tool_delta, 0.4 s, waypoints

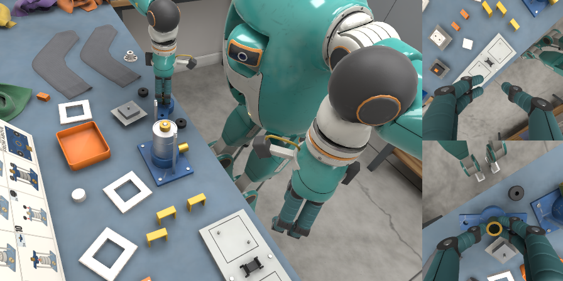R -67 559 648, 0 100 0, 4 0 -100, 15, tips 0 -16 144, 12 17 146, -12 15 145. L 165 387 216, 0 100 1, 32 0 95, 30, tips 0 24 145, 12 -24 147, -12 -24 147. Base. Camera 629, 9 75 66, 99 -12 0

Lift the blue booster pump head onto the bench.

R501500521500500503487t500499500i500501500m500501500 L500500500500500500501t500501500i500500500m500500500 B500500500
